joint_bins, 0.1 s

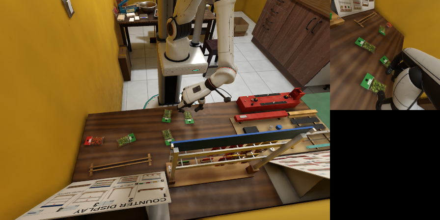R joints -22 25 128 154 -64 -17, 446 13 59, -5 -1 -100, -1 -100 1, 34, tips 22 28 162, 22 105 164, 8 62 105, -14 57 94, -30 56 84. Torso joints 573. Base. Camera 940 -200 743, -60 9 -79, 13 99 1

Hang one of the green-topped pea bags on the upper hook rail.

128 129 128 128 128 129 64 128 128 128 128 128 128 128 128 128 128 128 128 128 128 128 128 128 128 128
